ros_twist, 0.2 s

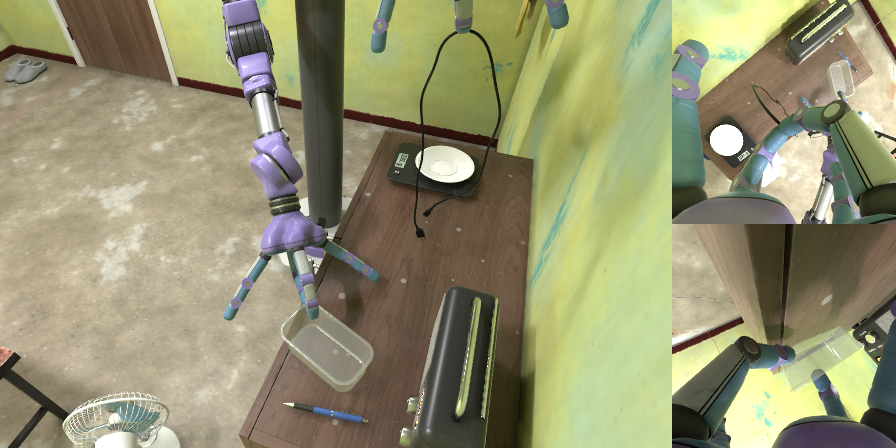R 888 -92 13, 71 15 -69, 67 15 73, 44, tips 0 6 168, 146 0 157, 0 70 178, -146 0 157. L 784 148 486, 36 12 -93, 90 -32 30, 0, tips 0 7 164, 115 0 177, -1 -8 164, -116 0 177. Camera 1344 -76 720, -68 6 -73, 9 100 0

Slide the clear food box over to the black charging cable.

right_twist: {linear: {x: -0.058, y: 0.039, z: 0.003}, angular: {x: -0.03, y: 0.12, z: 0.18}}
right_gripper: {position: 0.044}
right_thumb: {thumb_x: 0.000, thumb_y: 0.000, thumb_z: 0.000}
right_index: {index_x: 0.000, index_y: 0.000, index_z: 0.000}
right_middle: {middle_x: 0.000, middle_y: 0.000, middle_z: 0.000}
right_ring: {ring_x: 0.000, ring_y: 0.000, ring_z: 0.000}
left_twist: {linear: {x: 0.000, y: 0.000, z: 0.000}, angular: {x: 0.00, y: 0.00, z: 0.00}}
left_gripper: {position: 0.000}
left_thumb: {thumb_x: 0.000, thumb_y: 0.000, thumb_z: 0.000}
left_index: {index_x: 0.000, index_y: 0.000, index_z: 0.000}
left_middle: {middle_x: 0.000, middle_y: 0.000, middle_z: 0.000}
left_ring: {ring_x: 0.000, ring_y: 0.000, ring_z: 0.000}
